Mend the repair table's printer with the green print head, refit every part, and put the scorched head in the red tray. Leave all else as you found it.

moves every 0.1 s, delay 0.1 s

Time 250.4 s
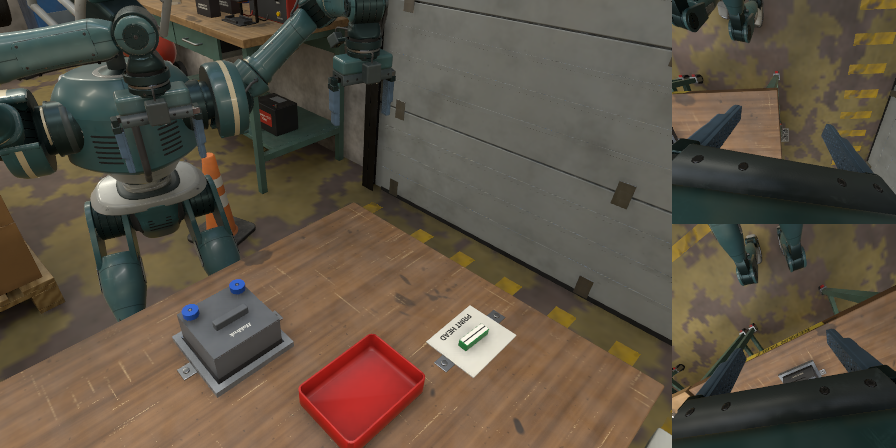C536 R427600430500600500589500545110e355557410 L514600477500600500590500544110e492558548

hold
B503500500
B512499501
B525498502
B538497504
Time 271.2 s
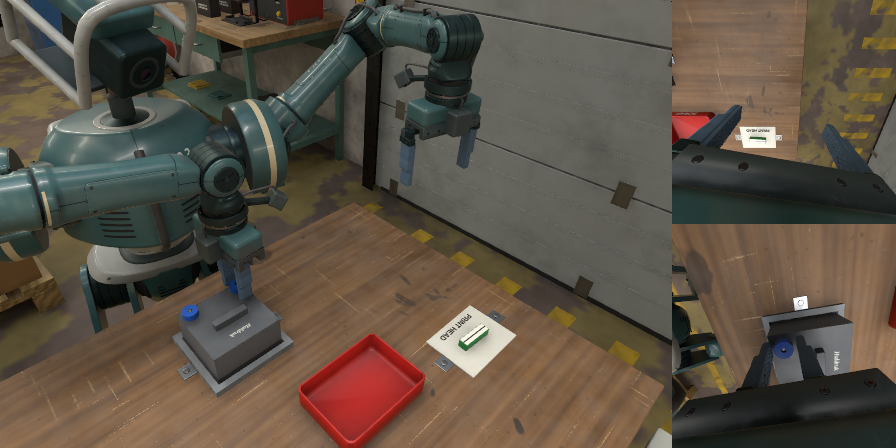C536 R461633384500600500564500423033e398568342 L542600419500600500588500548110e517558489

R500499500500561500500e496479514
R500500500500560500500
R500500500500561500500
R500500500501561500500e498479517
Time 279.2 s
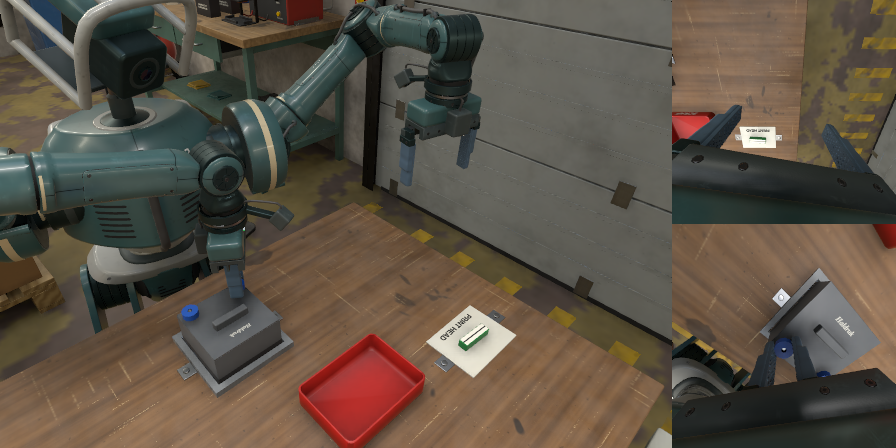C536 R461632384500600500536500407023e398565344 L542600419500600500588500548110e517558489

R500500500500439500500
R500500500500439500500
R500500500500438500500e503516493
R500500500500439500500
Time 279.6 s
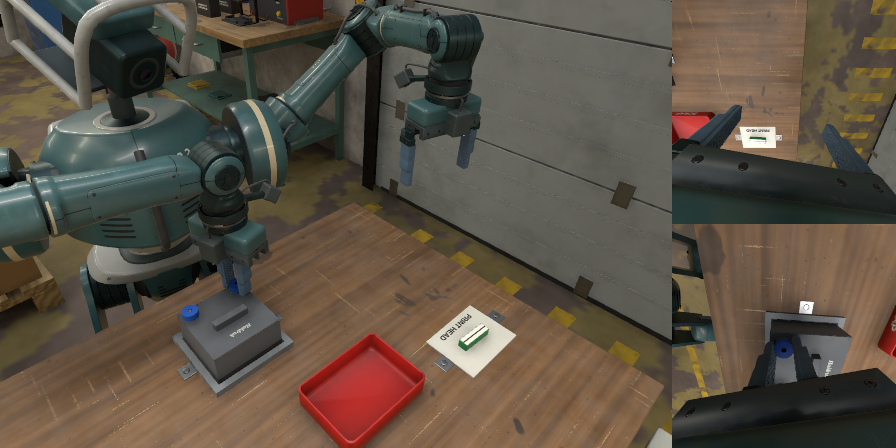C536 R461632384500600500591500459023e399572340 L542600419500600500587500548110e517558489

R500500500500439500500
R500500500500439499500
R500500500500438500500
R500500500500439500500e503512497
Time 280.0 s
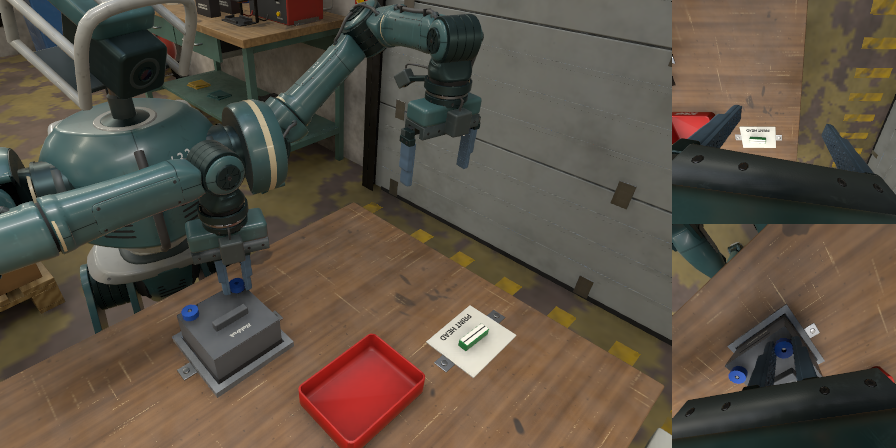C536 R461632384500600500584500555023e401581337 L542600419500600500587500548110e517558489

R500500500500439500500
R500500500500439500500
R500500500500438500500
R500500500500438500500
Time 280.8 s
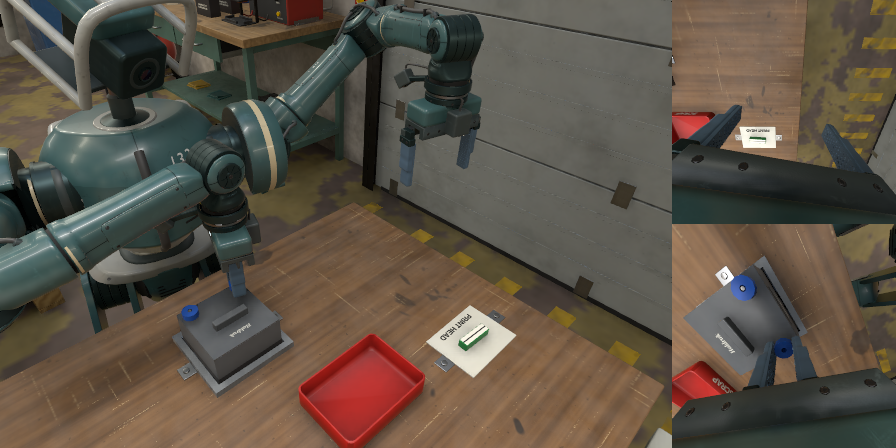C536 R461631384500600500457500590023e404589336 L542600419500600500587500548110e517558489

hold
hold
R500490500500500500504
R500481500500500500490
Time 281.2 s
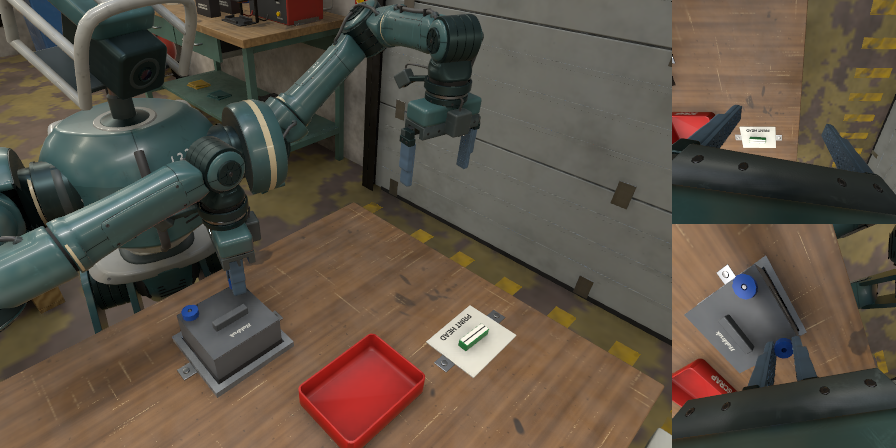C536 R461630385500600500457500590023e404589336 L542600419500600500588500548110e517558489

R500476500
R500478500
R500486500e498489502
hold
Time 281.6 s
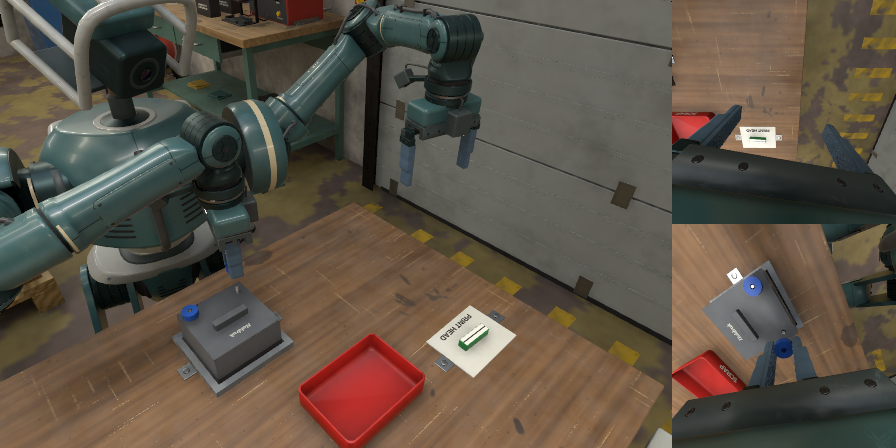C536 R461621385500600500457500590022e404583338 L542600419500600500588500548110e517558489

hold
hold
R485501487500503500500
R469503474500506500500
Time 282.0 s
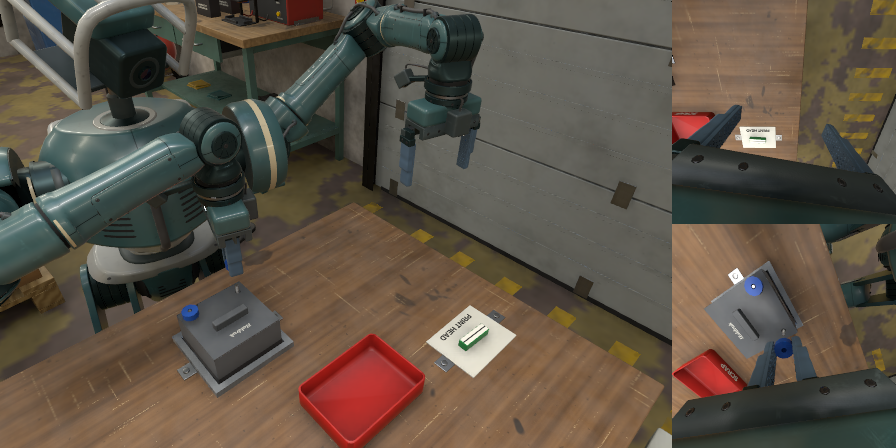C536 R459621383500600500458500591022e401583336 L542600419500600500587500548110e517558489

R460504468500508500500
R460504469500508500500
R461503470500507501500
R461504469500507501500
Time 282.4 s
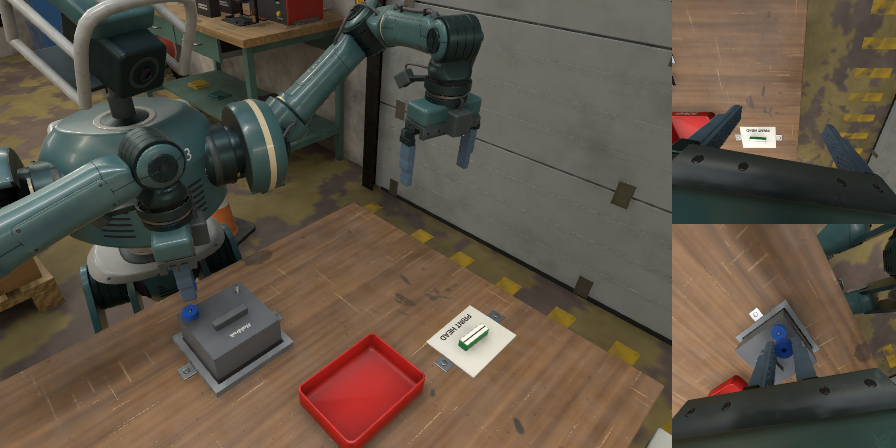C536 R442622369500600500469500595022e382587327 L542600419500600500587500548110e517558489

R462509470500508501500e451509490
R465516472500508501500
R474528480500505501500
R484539488500502500500
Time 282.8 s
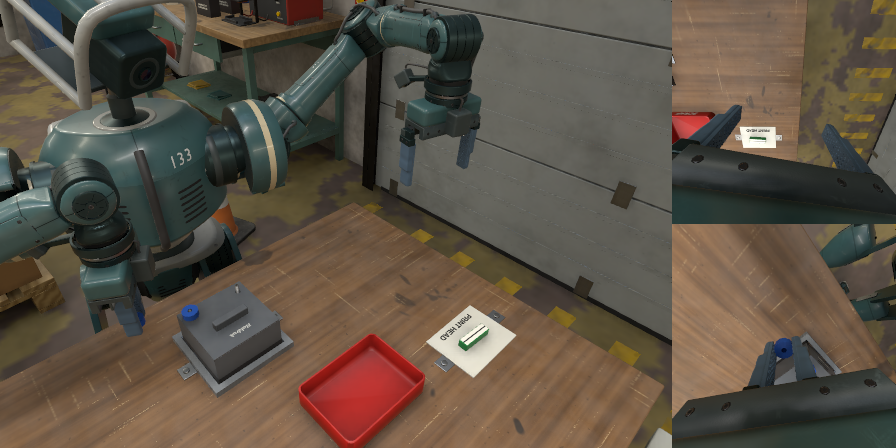C536 R428629358500600500478499598022e363593324 L542600419500600500588500548110e517558489

R493546494
R497545498
R500534500
R500520501
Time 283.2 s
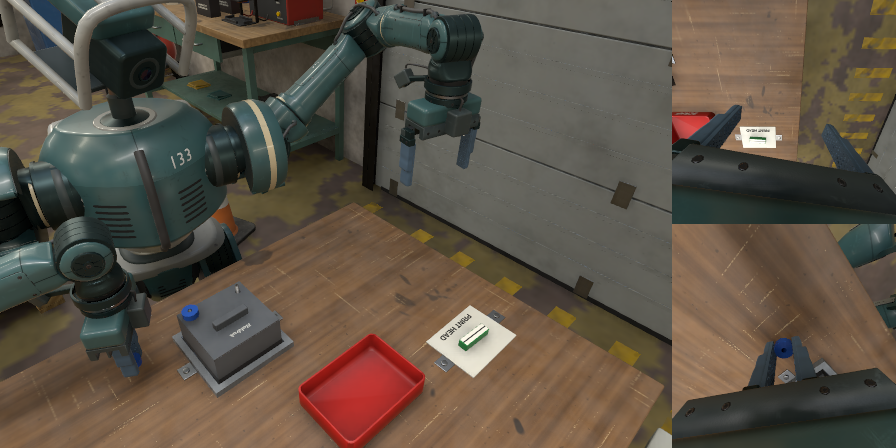C536 R426646357500600501479499598022e359602323 L542600419500600500587500548110e517558489

R500509501
hold
hold
R500500500
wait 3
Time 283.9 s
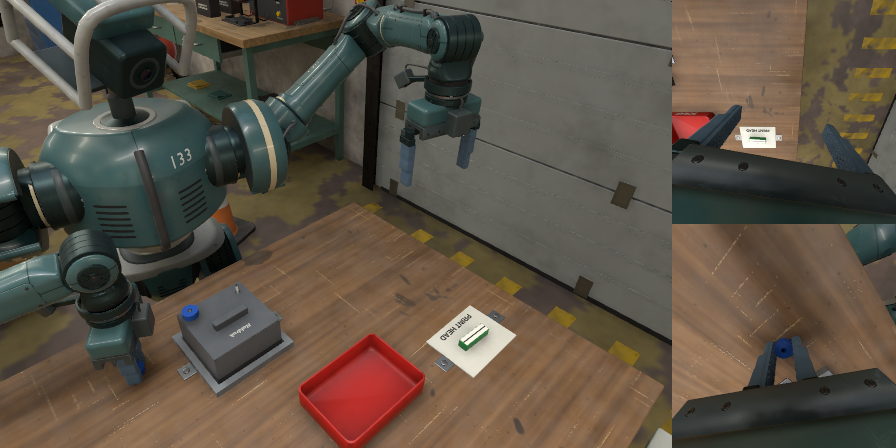C536 R426648357500600500479500598022e359605323 L542600419500600500588500548110e517558489

R500500500500500500518
hold
hold
hold
hold
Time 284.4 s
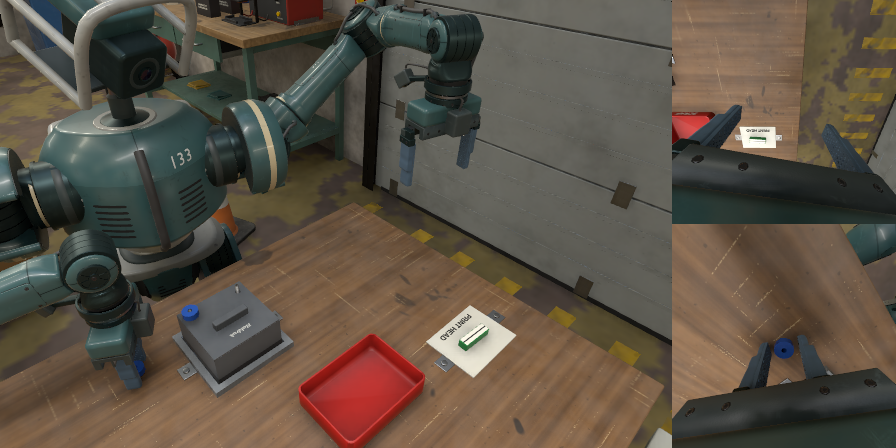C536 R426649357500600500479500598040e359605323 L542600419500600500587500548110e517558489

hold
R500484500500524500500
R501469500500548500500
R501461500500558501500
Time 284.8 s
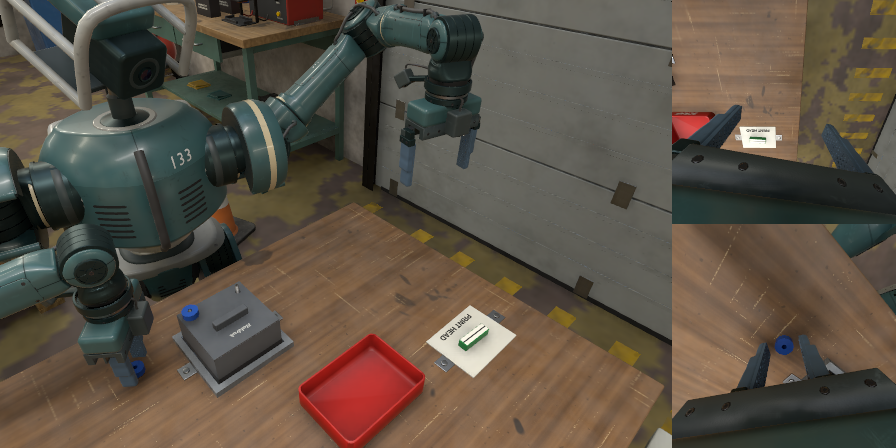C536 R427642357501600500512500599040e359601323 L542600419500600500587500548110e517558489

R501462501500559501500e503470503
R504466503500559500500e506468505
R508472506500559500500e508471505
R509482506500559500500e509477505
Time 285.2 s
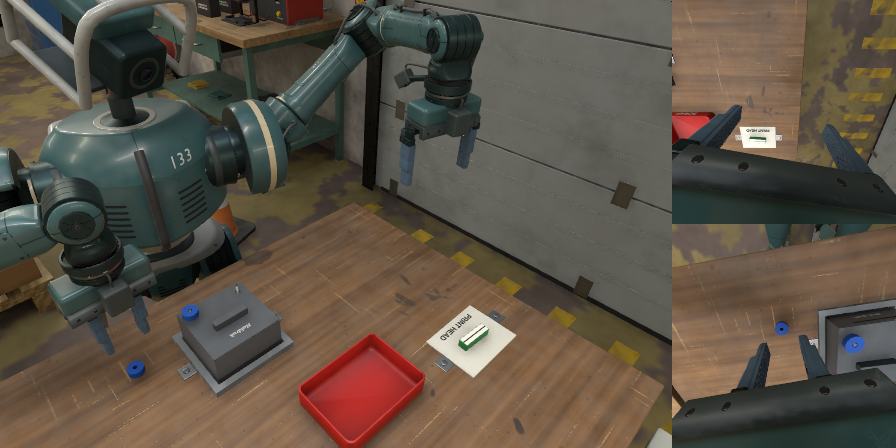C536 R428628358500600500583500556040e362589325 L542600419500600500588500548110e517558489

R509490506500559500500e507480505
R509494506500559500500e507482505
R510495507500559500500e508483505
R512497508500559500500e509482506
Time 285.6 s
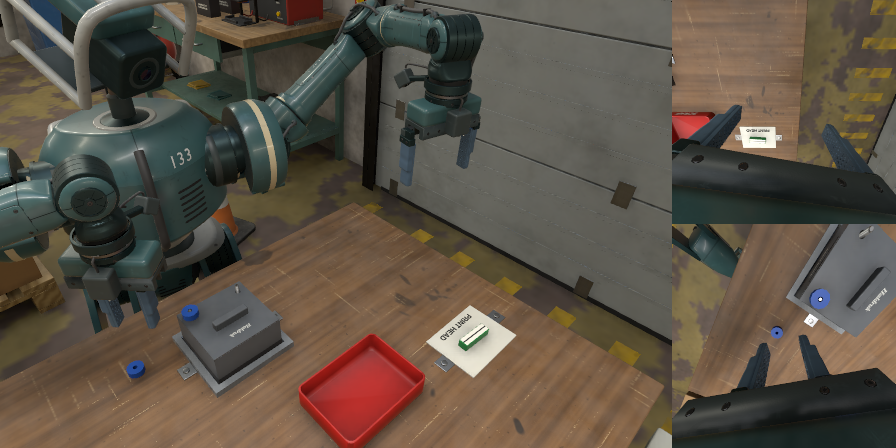C536 R432625361500600500597500475040e365581327 L542600419500600500587500548110e517558489

R513498509500559500500e510481507
R513499509500559500500e511481508
R513499510500559500500e511481509
R514499510500559499500e511481510
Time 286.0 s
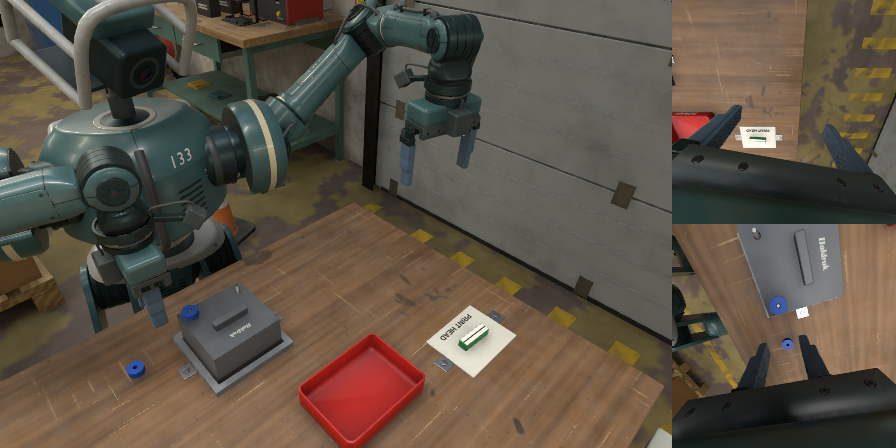C536 R437624365499600500544500410040e370572331 L542600419500600500587500548110e517558489

R514499510500559500500e511480511
R513499509500559500500e511479513
R513500509500557500500e511480514
R511504508500550500500e510484512
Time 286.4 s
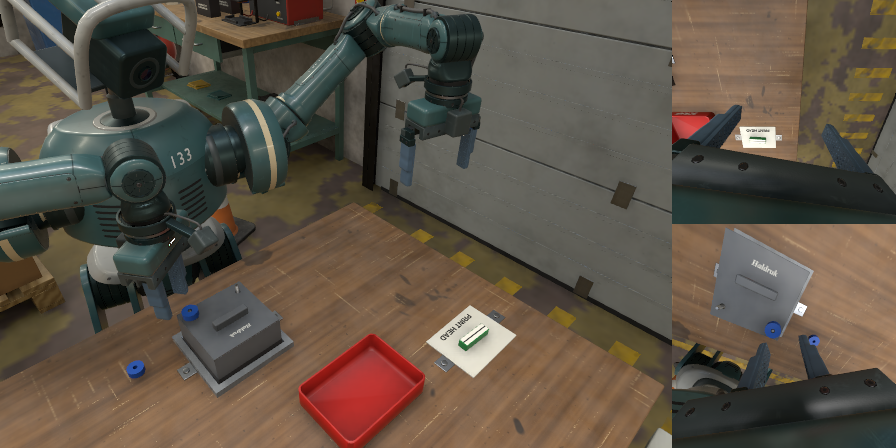C536 R442624368500600500471500404040e374566334 L542600419500600500587500548110e517558489

R509506506500539500500
R505505504500523500500
hold
hold
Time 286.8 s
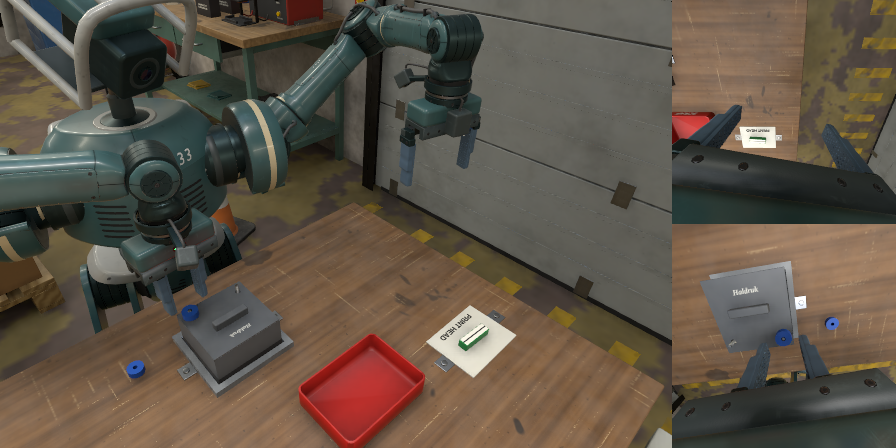C536 R446626370499600500431499428040e378561339 L542600419500600500587500548110e517558489

hold
R500508500500500499495
R500517500
R500520499
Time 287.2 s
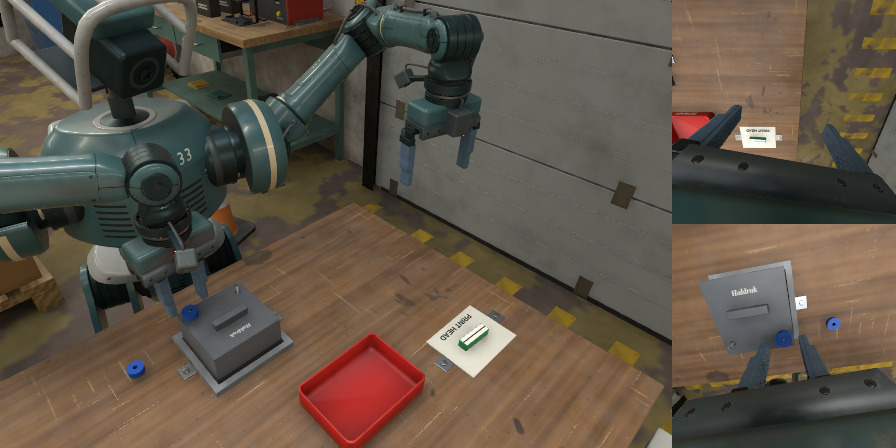C536 R446629370500600500431500428035e378562338 L542600419500600500587500548110e517558489

R500516500
R500509500
hold
hold
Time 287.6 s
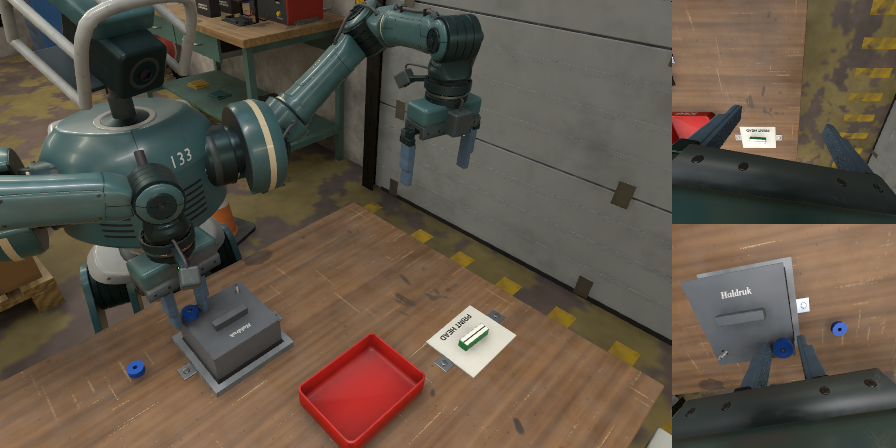C536 R446634370500600500431500428035e379564337 L542600419500600500587500548110e517558489

hold
R500500500501500500479
R501500501
R501500501500500500500
hold
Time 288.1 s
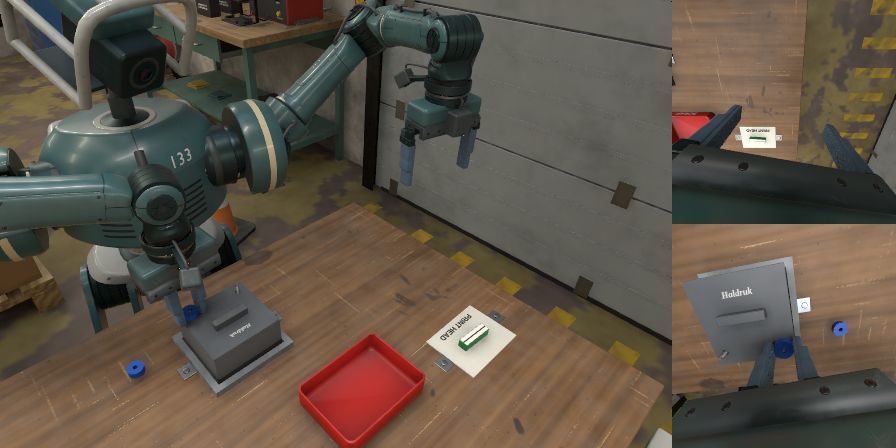C536 R446634371500600501431501428024e379564337 L542600419500600500588500548110e517558489

hold
hold
R500500500500488500500
R500500500500467500500
R500500500500451500500
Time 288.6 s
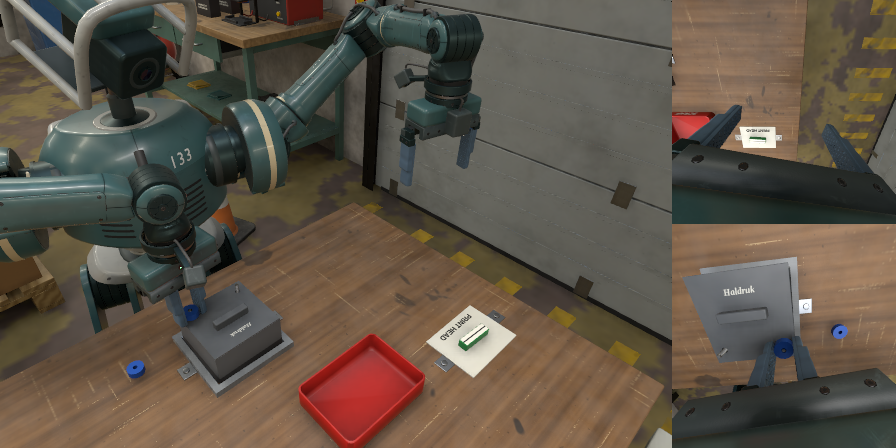C536 R446633371500600501447501415024e379566336 L542600419500600500587500548110e517558489

R500500500500445499500e502514493
R500500500500444499500
R500500500500445499500
R500499500500445499500
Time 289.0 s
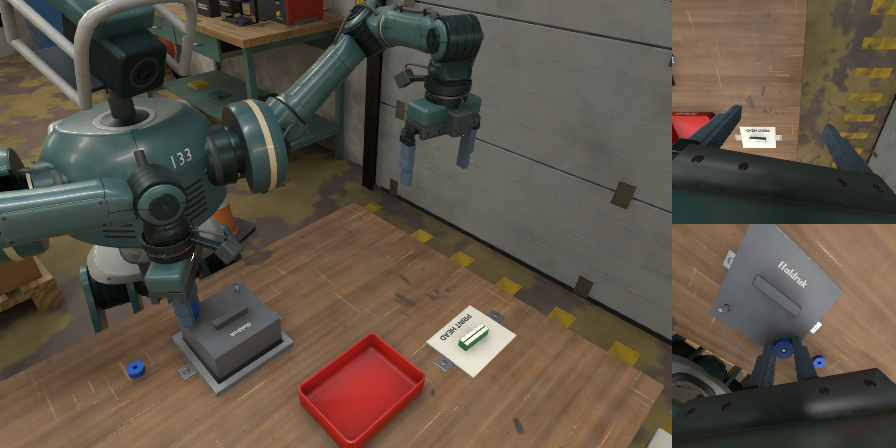C536 R446633371500600501524501403024e380572332 L542600419500600500587500548110e517558489

R500499500500445500500
R500499500500445500500
R500500500500445499500e503512496
R500500500500445499500
